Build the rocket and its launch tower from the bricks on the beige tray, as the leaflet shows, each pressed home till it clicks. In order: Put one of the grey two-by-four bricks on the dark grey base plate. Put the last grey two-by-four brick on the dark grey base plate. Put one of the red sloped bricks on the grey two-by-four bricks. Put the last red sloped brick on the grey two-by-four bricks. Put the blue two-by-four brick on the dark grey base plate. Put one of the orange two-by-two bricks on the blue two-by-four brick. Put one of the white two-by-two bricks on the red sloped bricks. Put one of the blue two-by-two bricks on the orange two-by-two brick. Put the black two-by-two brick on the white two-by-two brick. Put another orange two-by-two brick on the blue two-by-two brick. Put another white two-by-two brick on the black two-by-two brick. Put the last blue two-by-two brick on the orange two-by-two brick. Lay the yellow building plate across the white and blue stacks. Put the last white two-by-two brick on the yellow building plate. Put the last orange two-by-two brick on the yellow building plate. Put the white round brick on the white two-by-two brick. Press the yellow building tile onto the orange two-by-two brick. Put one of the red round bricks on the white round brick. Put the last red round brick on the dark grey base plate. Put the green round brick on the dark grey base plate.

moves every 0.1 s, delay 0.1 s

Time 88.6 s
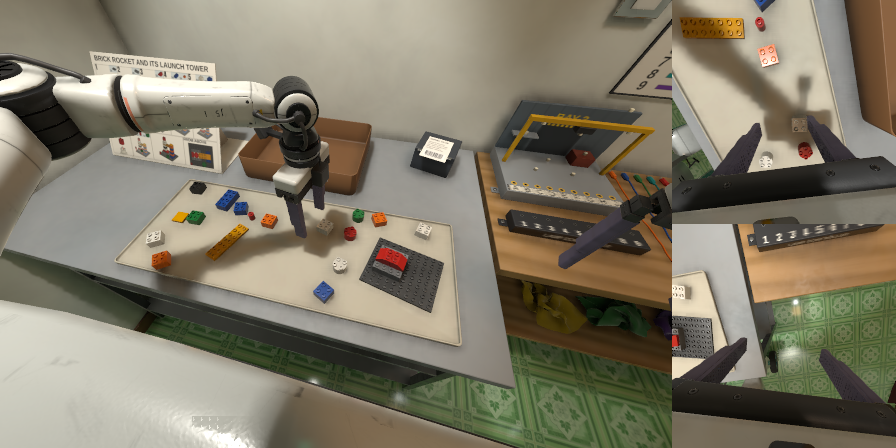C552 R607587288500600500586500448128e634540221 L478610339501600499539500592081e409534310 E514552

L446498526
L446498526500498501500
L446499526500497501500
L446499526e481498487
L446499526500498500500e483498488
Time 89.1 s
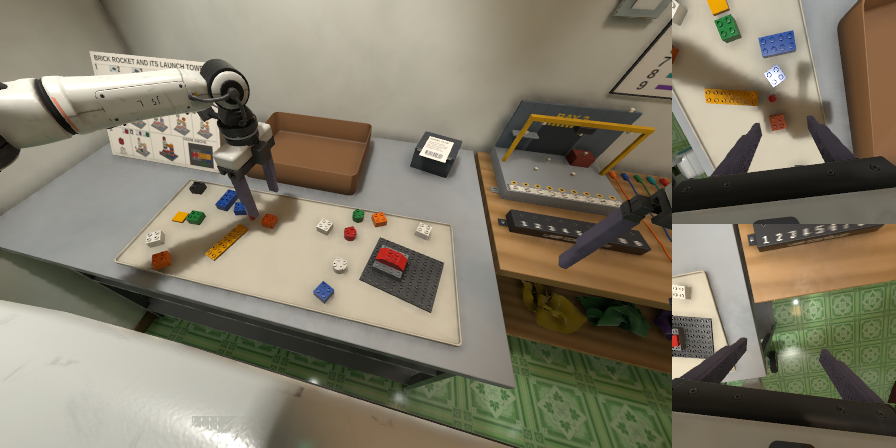C552 R607586288500600500586500448128e634540221 L448608353500600499535501594081e395533302 E514552

L447500525501497500500e486501490
L450506523e491501493
L456511521501498501500
L470517515
L484521508
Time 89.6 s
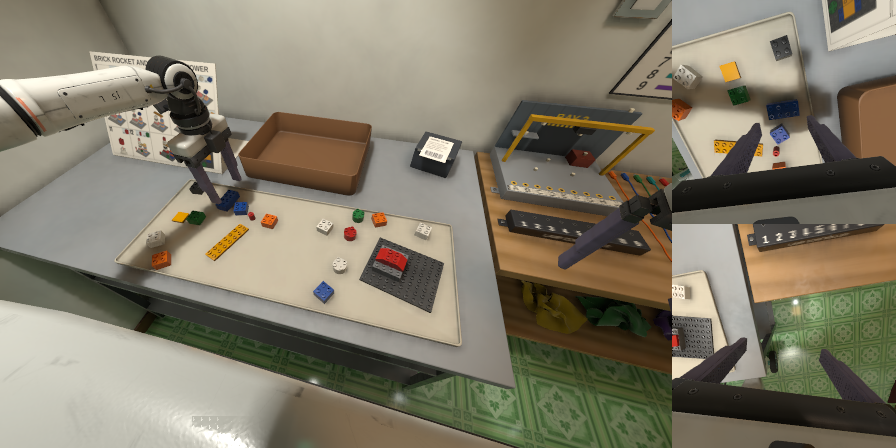C552 R607587288500600500586500448128e634540221 L424613364500600500531500595081e390536298 E514552

L494514503
L499505501
L500500500
hold
L500501500
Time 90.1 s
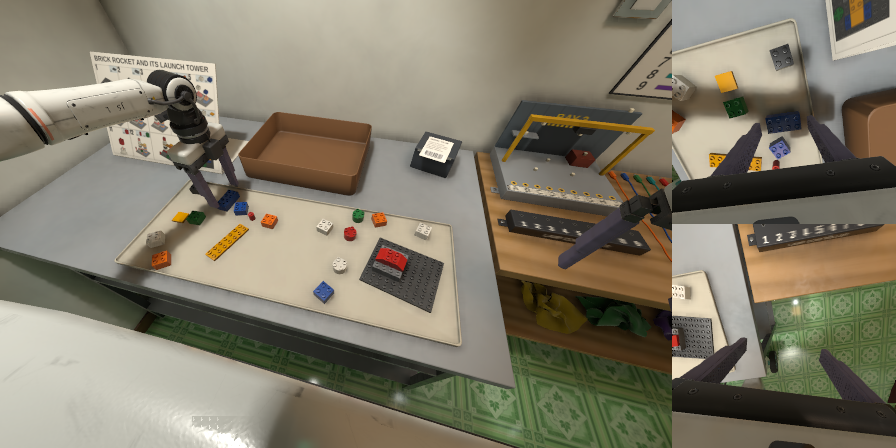C552 R607587288500600500586500448128e634540221 L422617365500600500531500595081e390537298 E514552

L501506500
L501512500
L501513499
L500511499
L500506499
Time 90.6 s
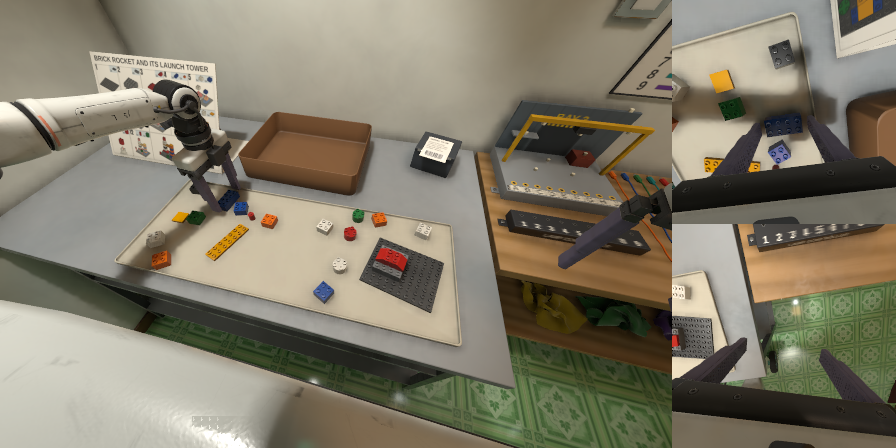C552 R607587288500600500586500448128e634540221 L422622365500600500531500595081e391539299 E514552

hold
hold
L500500500
L500500500499500500460
L500500500499500500460
L500500500500500500460
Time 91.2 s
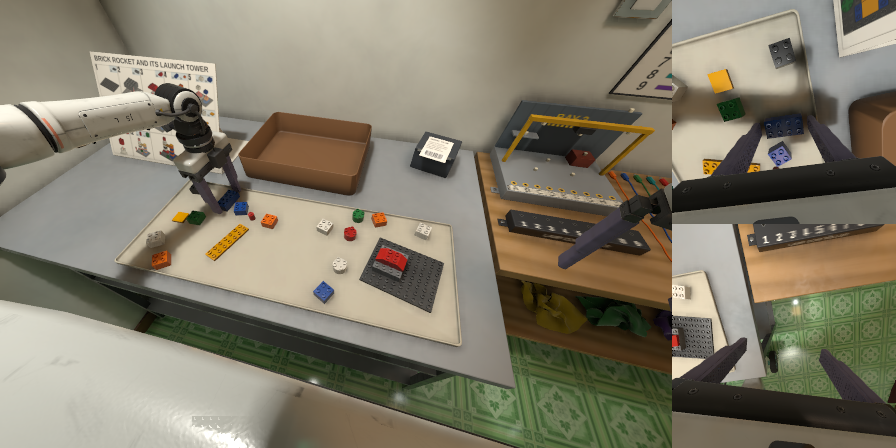C552 R607587288500600500586500448128e634540221 L422623365500600499531501595081e391539299 E514552

hold
L500500500500500500460
L500500500500500500490
L500498500500500500490
L501485500500500500490
L504471499
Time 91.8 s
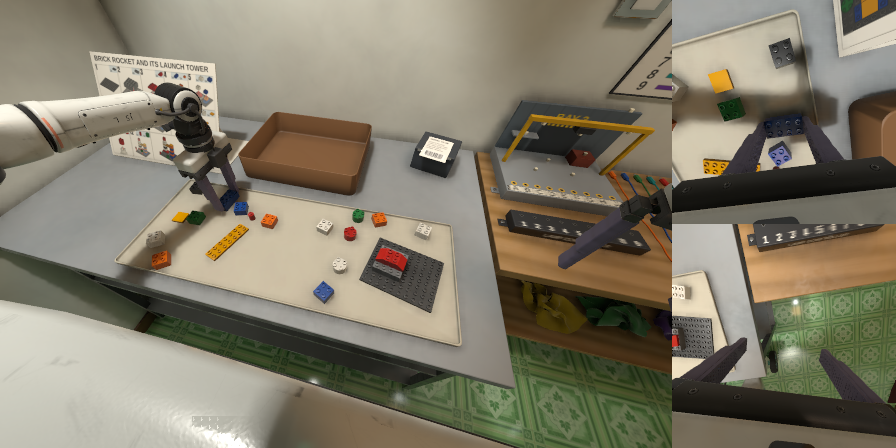C552 R607587288500600500586500448128e634540221 L422620365500600500531500595063e391538298 E514552

L518464492500501500500
L533467484
L545477478500502500500
L553488475499502500500
L556495473499502500500e515494511
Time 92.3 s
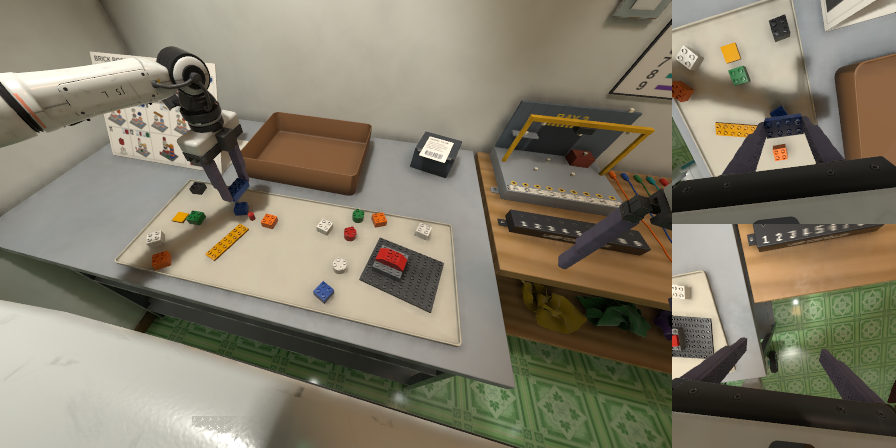C552 R607587288500600500586500448128e634540221 L441606356499600500534500594063e392533300 E514552

L557498473e520494514
L557498473499502499500
L557498473
L557498473500502499500
L557498473500502500500
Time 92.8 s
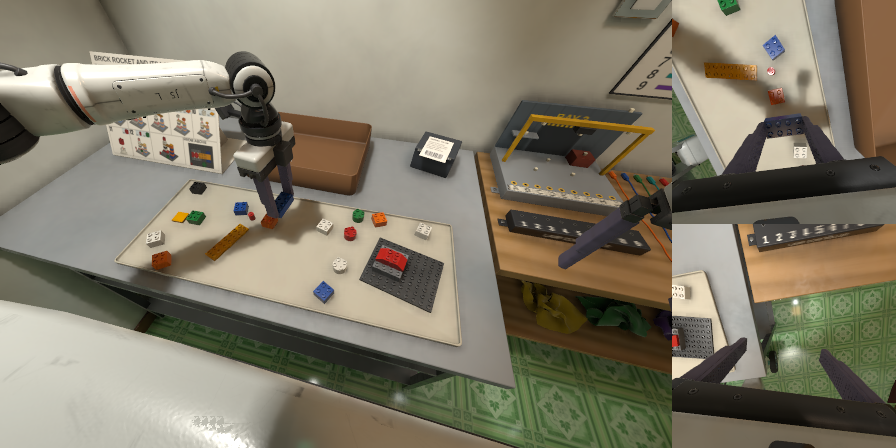C552 R607587288500600500586500448128e634540221 L473604341499600500537500593063e406531308 E514552

L556498473500502500500
L556498473500502499500e541495513
L556498473500502499500
L557497473500502499500
L557498473500502499500
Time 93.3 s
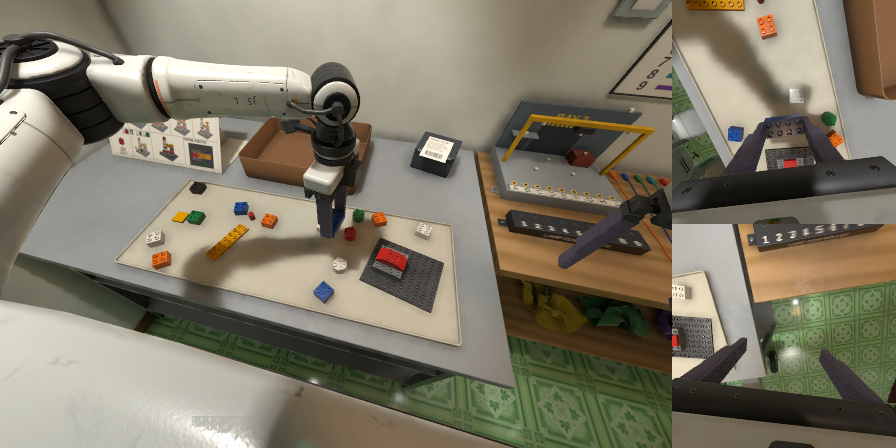C552 R607587288500600500586500448128e634540221 L504603327499600500540500592063e430530316 E514552

L557498473500502499500
L556498473500502499500
L556499473500502500500
L556503474500502500500
L553509475500502499500
